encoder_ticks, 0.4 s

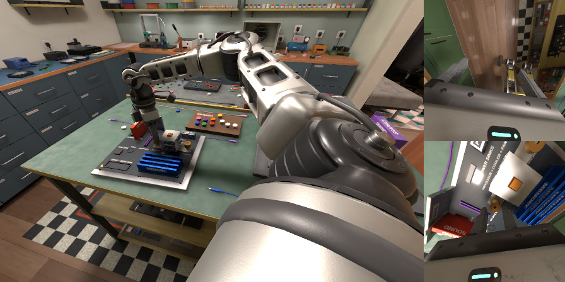R joints 105 47 -117 78 -76 77 140, 522 -319 87, 0 0 -100, -92 40 0, 30. L joints 135 68 -105 94 -71 115 -151, 381 384 317, 0 0 -100, 0 -100 0, 110. Torso joints 414. Base. Head -55 40. Camera 89 -70 437, 44 -63 -64, -82 -57 0
3246,2582,715,2930,1183,2922,3638,30,3587,2821,850,3121,1245,3360,326,110,414,0,0,2048,1423,2502

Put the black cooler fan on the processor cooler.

3326,2661,725,3017,1180,2994,3656,30,3588,2820,850,3122,1246,3360,327,110,414,0,0,2048,1423,2502
